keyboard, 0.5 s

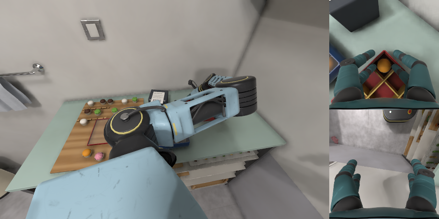R 474 315 -124, 0 100 0, -35 0 94, 112, tips 19 -66 131, 19 66 131, -19 66 131, -19 -66 131. L 151 509 603, -42 84 34, 63 0 78, 37, tips 19 27 131, 19 -27 131, -19 -26 131, -19 26 131. Base. Head 70 44. Camera 559, 0 70 72, 100 0 0

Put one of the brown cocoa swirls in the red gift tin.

L> a49 r58 s3 q4 middle 0 2 0 ring 0 -1 1
